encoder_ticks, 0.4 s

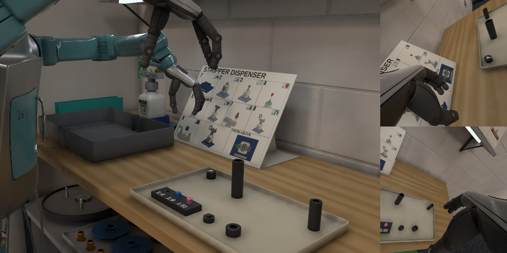R joints 119 60 -71 112 82 -96 50, 502 -280 334, 0 0 -100, 100 0 0, 96, tips 15 -12 123, 21 106 124, 4 106 125. L joints 101 54 -86 111 67 -67 45, 559 204 154, -1 0 -100, -96 29 1, 46, tips 15 -16 125, 24 -77 126, 7 -77 126. Torso joints 230. Base. Camera 449 -960 381, 10 97 -23, 99 -11 1
3406,2735,1241,3324,2984,959,2615,96,15,-12,123,21,106,124,4,106,125,3201,2657,1074,3311,2808,1283,2562,46,15,-16,125,24,-77,126,7,-77,126,230,0,0,2048

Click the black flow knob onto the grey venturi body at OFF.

3404,2736,1240,3325,2984,961,2615,96,15,-12,123,21,106,124,4,106,125,3146,2464,1053,3180,2767,1352,2522,46,15,-16,125,24,-77,126,7,-77,126,230,0,0,2048
